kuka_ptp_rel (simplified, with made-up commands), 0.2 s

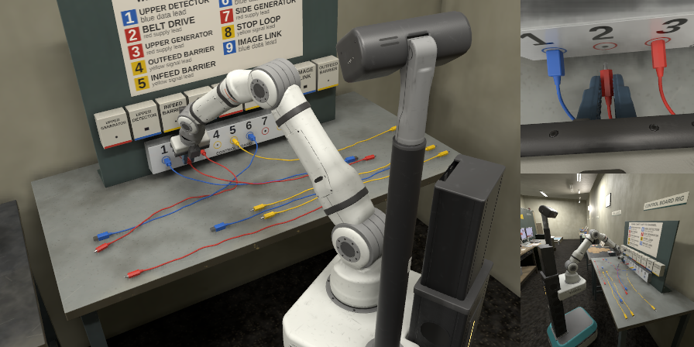R joints 8 35 91 -21 27 36, 735 -133 74, 45 -23 -86, -46 -89 0, 13. Torso joints 428. Base. Camera -336 871 936, 52 -66 -54, -81 -59 -6

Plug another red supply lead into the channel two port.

PTP_REL {A1 0.21, A2 0.64, A3 -1.08, A4 0.51, A5 0.36, A6 -0.71}
GRIP(0.0)
